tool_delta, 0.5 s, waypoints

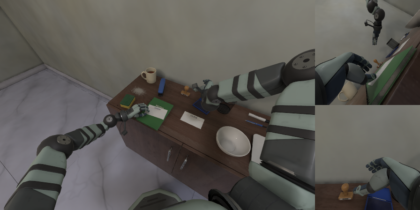R 237 447 530, -31 58 76, 80 -28 53, 66, tips 13 0 105, 18 78 105, 3 79 105, -11 79 102. L -66 572 437, 70 62 36, -54 79 -30, 17, tips 12 -24 104, 17 -54 105, 3 -54 105, -11 -55 102. Camera 1394, 0 76 65, 100 0 0

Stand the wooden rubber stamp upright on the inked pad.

R486495546500500500499t500500500i500500500m500500500r500500500 L513483417500500500514t500507500i500493500m500493500r500494500
